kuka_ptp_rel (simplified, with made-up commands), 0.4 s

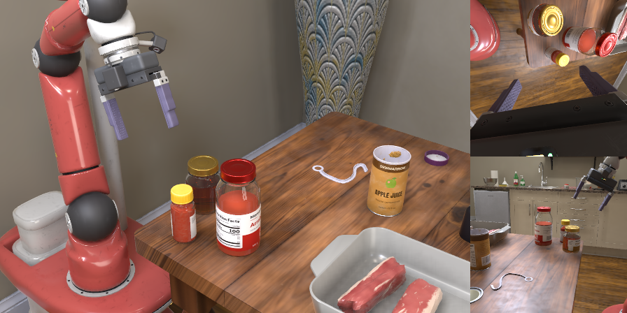R joints 21 -26 6 91 6 90 64, 325 -33 191, 43 -6 -90, 89 23 40, 110. Torso joints 178. Camera 1038 -619 649, -57 66 -50, 76 65 -1

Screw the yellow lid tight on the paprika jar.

END
